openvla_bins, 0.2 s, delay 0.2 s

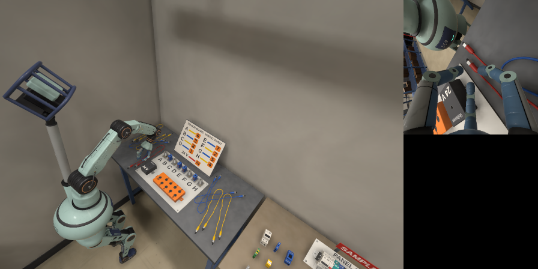R -498 192 1501, -48 88 -1, 37 21 91, 33, tips 0 -25 147, 21 12 147, -21 12 147. Base. Camera 1191, 7 -77 -64

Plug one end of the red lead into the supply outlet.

126 133 127 128 130 130 57 128 129 128 128 128 128 129 128 128 128 128 128
